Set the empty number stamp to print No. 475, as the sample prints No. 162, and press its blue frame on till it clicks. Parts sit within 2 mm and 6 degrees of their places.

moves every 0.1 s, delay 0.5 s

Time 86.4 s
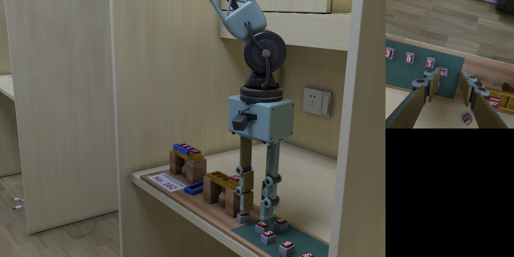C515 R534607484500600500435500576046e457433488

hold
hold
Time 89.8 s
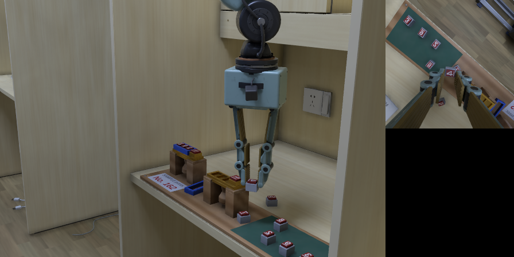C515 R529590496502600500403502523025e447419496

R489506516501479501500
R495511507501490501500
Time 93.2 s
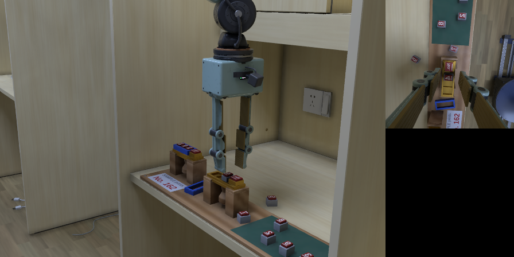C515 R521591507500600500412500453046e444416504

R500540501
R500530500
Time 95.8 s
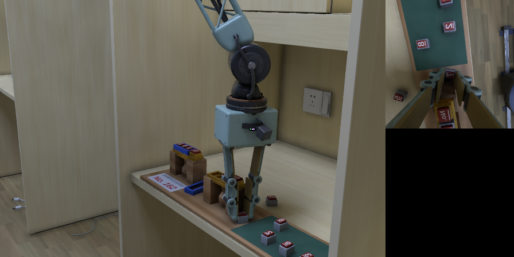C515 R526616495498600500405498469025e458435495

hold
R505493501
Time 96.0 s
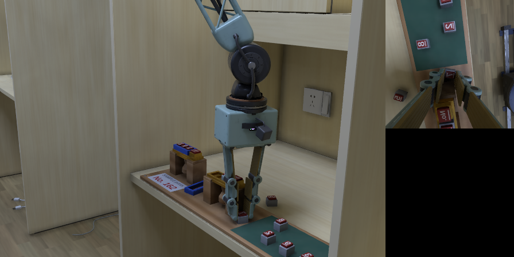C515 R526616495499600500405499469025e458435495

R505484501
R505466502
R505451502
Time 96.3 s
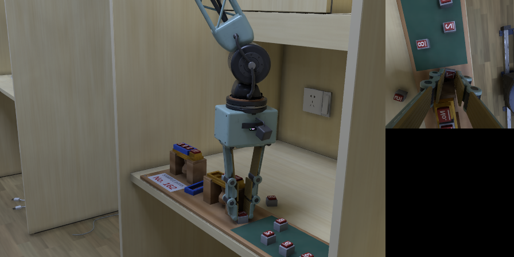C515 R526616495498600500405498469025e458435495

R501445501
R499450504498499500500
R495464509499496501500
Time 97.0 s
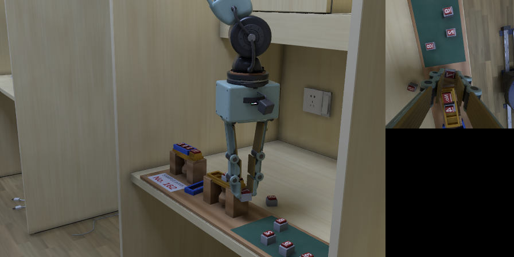C515 R527599495501600501405501470025e450424495

R481502535500487501500
R489507520501492501500
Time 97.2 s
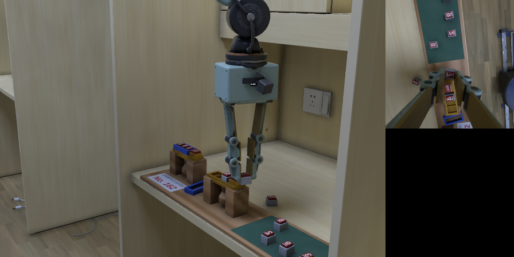C515 R525589498501600500406501467025e445416497

R496512508
R499515501
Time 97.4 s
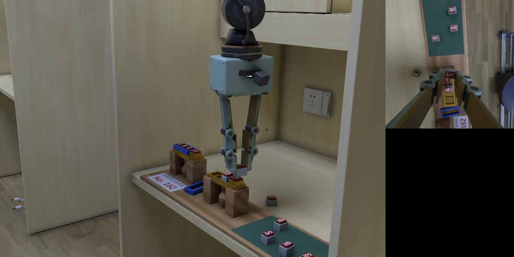C515 R523588503501600500408501461025e444415500

R500514500
R500509500
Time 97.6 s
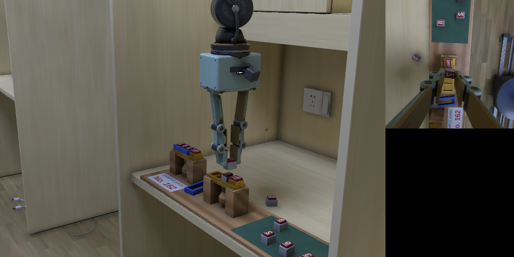C515 R518588512501600499413501450025e442413506

R500505500500500500500
hold
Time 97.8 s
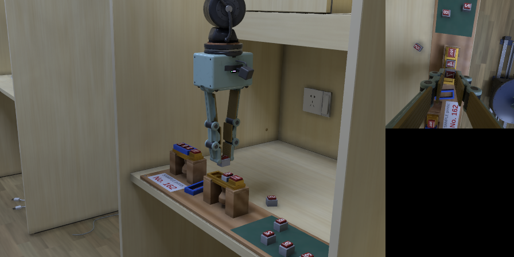C515 R515590518501600499417500444025e442413510

R500501500
hold
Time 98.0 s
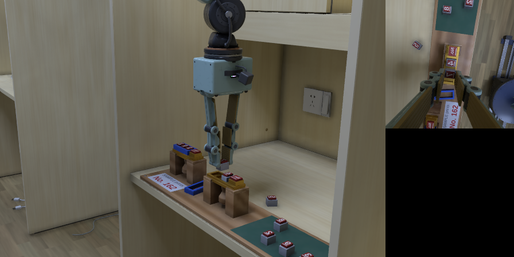C515 R515593518500600500417500444025e443415509

hold
hold
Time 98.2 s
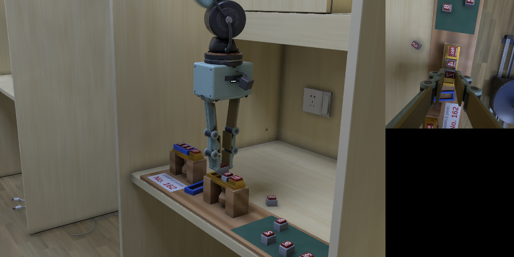C515 R515594518500600500417500444025e444416509

R500502500
R501504500
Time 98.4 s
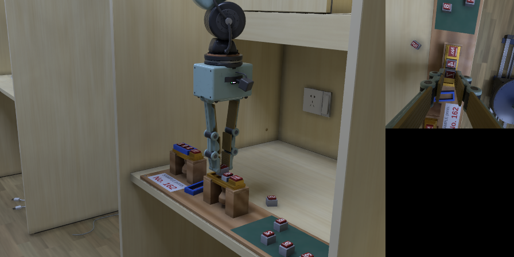C515 R515595518500600500417500444025e444416510

R501506500500499500500
R500506500
R500506500
R500505500
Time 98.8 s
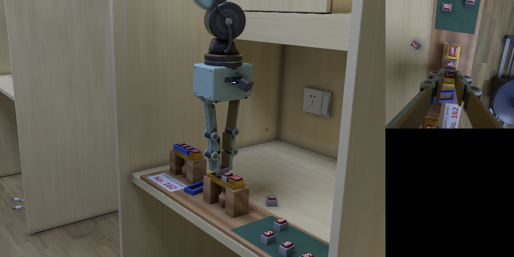C515 R515595518500600500417500444025e444416510

hold
hold
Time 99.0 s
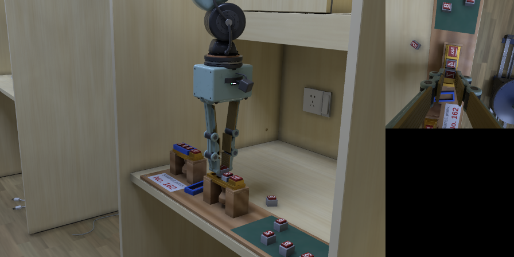C515 R515596518500600500417500444025e445417510

R500501500500500500510
R500501500500500500509
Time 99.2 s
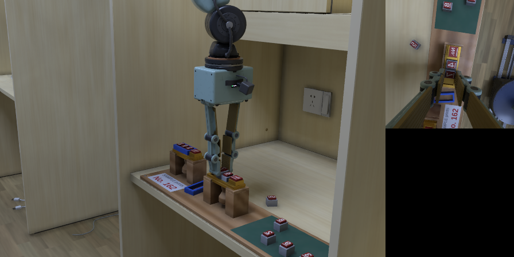C515 R515597518500600500418500443025e445418510

hold
hold
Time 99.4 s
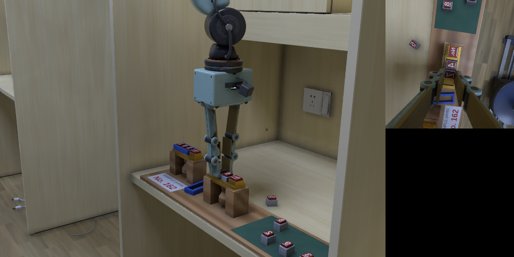C515 R515598518500600500418500443025e446418510

R500498500500500500512
R500493500
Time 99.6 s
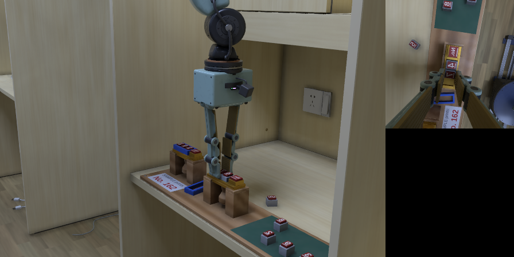C515 R515598518500600500418500443025e446418510

R500486500
R503477500500502500500
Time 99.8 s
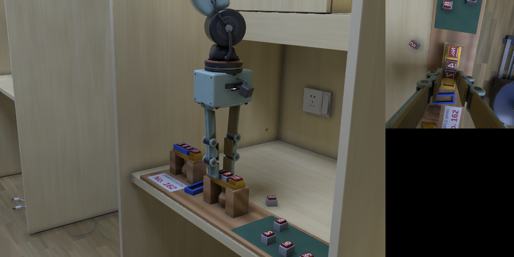C515 R515599518500600500418500443034e446419510

R508473501500504500500
R521481504500510500500
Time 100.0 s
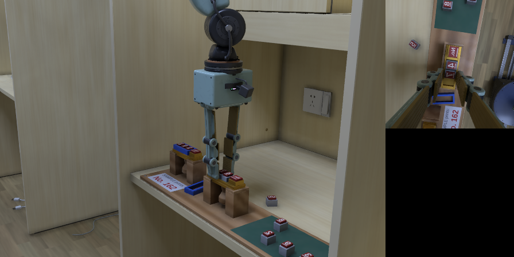C515 R515599518500600500418500443034e446419510

R536495507500516500500
R550513510500522501500
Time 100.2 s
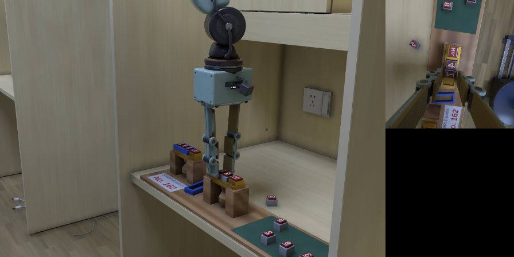C515 R515597518500600500418500443043e445418510

R557524511500526500500
R555535511500525499500
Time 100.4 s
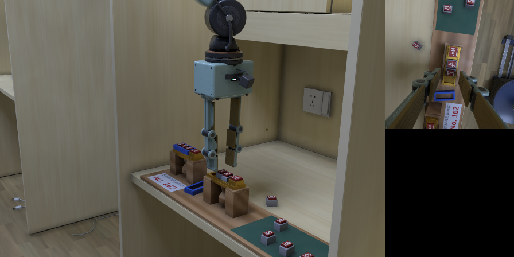C515 R516592518500600500417500445046e443415509

R546543509500521498500
R530544505500513498500
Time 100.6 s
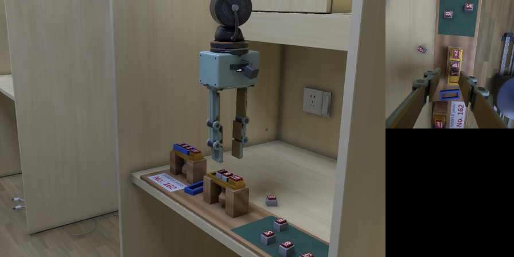C515 R521588519501600500412501452046e442414509

R515540502500507497500
R505527501
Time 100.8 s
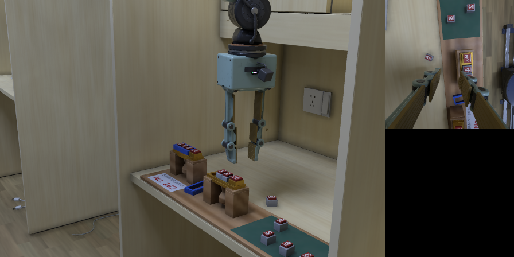C515 R535592521499600500404499472046e451426511

R501515500
R500507500
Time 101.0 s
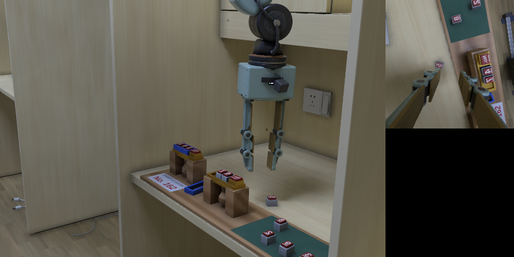C515 R542598523498600500401498484046e455432512

hold
hold
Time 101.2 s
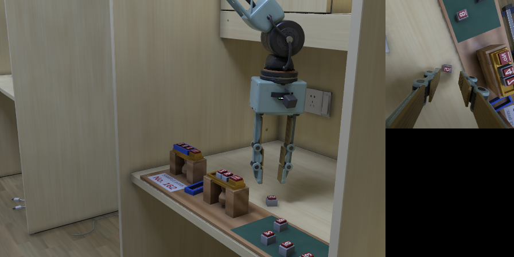C515 R548607523497600499400497492046e461443513

hold
R500505500
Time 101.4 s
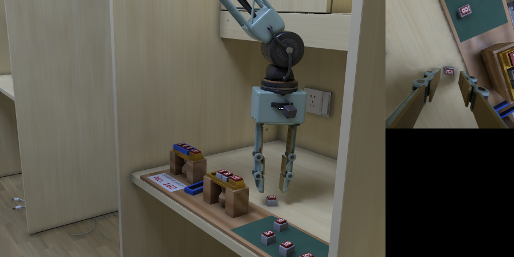C515 R548612524499600499400499493046e463447513

R500511500
R500514500
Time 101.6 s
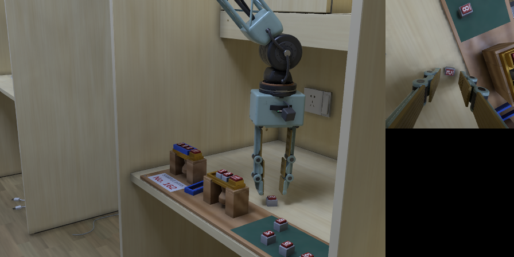C515 R548613524500600500400500493046e463447513

R500512500
R500507500
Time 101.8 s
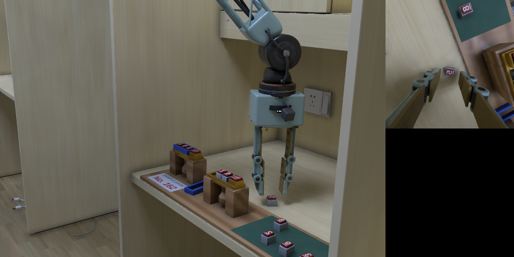C515 R548613524500600500400500493046e463447513

hold
hold
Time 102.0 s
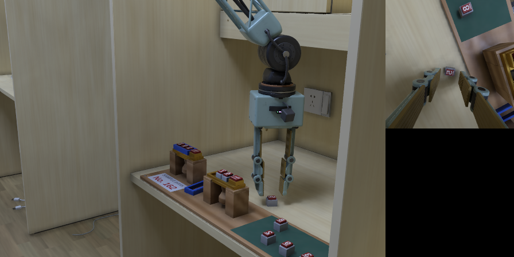C515 R548614524500600500400500493046e463447513

R500499500500500500474
hold
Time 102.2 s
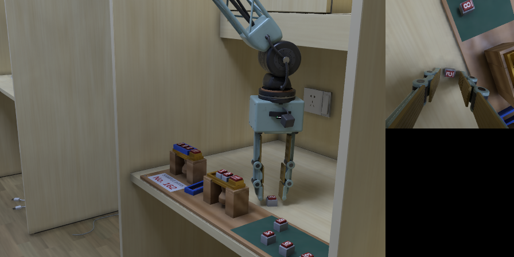C515 R548617524500600500400500493046e464450513

hold
R500501500
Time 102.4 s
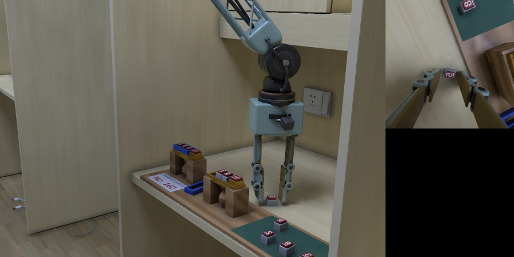C515 R548618524500600500400500493046e465451513

hold
hold
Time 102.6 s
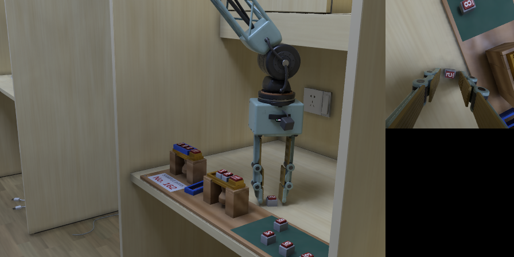C515 R548618524500600500400500493046e465451513

hold
R500501500501500500493
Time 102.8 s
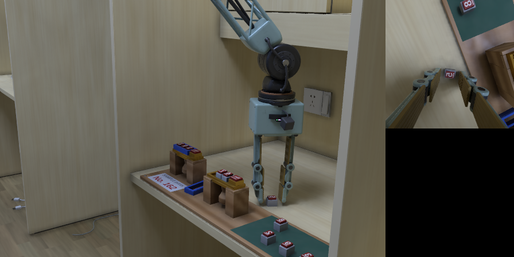C515 R548618524500600500400500493040e465451513

R500501500501500500504
hold
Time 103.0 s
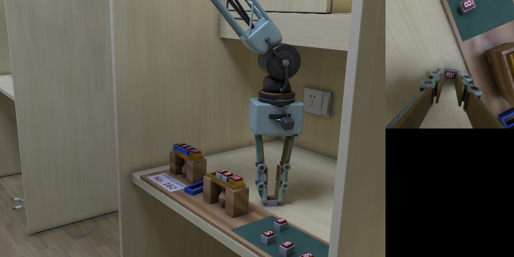C515 R548618524500600500400500493025e465451513

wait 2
R500501500
hold
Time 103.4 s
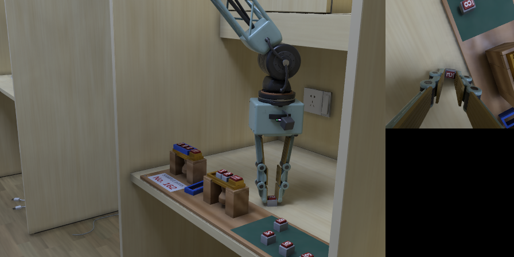C515 R548618524500600500400500493025e465451513

hold
R500495500
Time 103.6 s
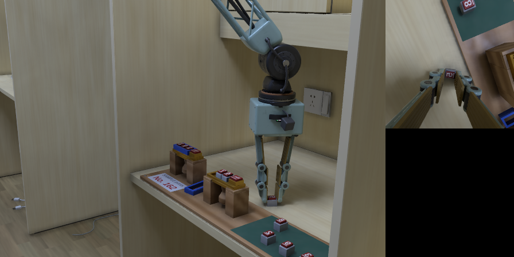C515 R548618524500600501400500493025e465451513

R498486500500499500500
R489470499500496500500
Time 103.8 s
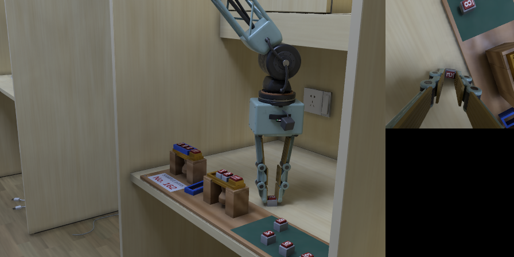C515 R548618524500600500400500493025e465451513

R478457499500491500500
R462451498499484501500
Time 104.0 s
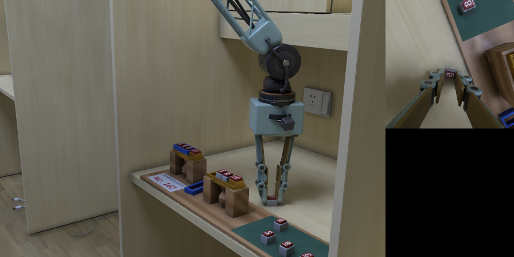C515 R548618524500600500400500493025e465451513

R449451498499479502500
R441456498499476502500
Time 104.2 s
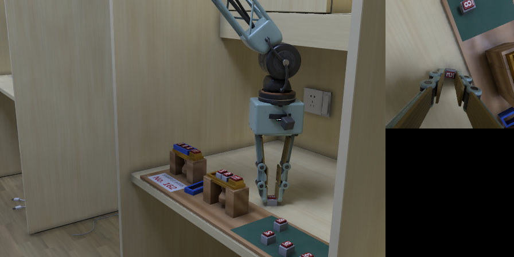C515 R548617524500600500400500493025e465450513

R441461497500476503500
R451477498500480504500
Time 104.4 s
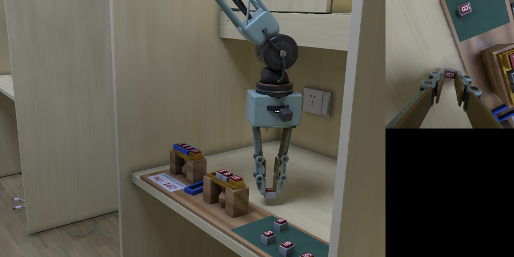C515 R545610523501600501401501489025e462445513

R464492498499485504500
R480507499499491504500
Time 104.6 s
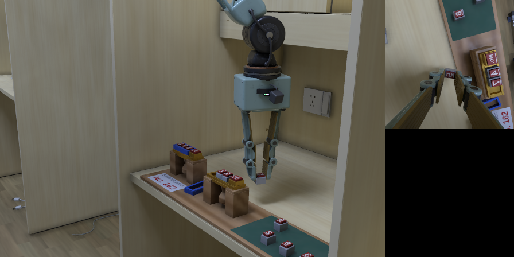C515 R537600523502600500403502477025e456434512

R491514500
R498518500
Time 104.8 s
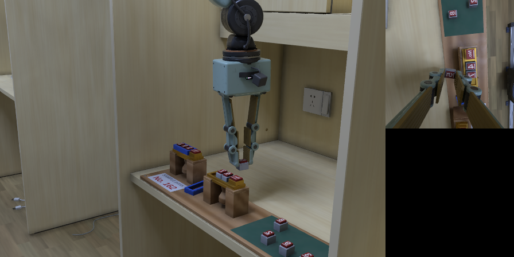C515 R525591523504600500408503460025e447421512

R500518500
R500512500
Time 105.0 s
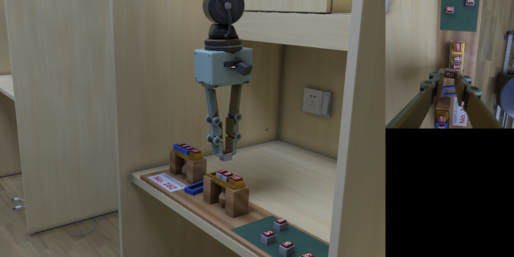C515 R515586523503600501414503448025e440412512

R500506500
R500502500
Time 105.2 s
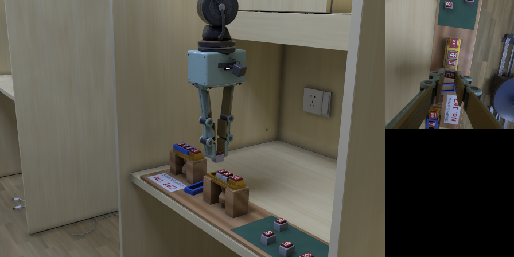C515 R512588522501600500417501444025e439410512

hold
hold
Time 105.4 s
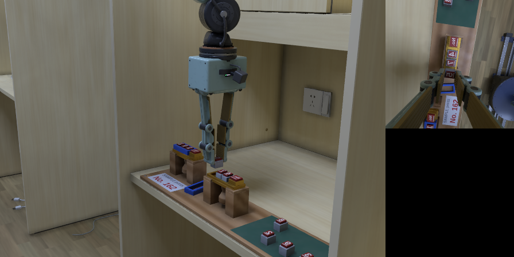C515 R512593522499600500417499444025e442414513

hold
hold
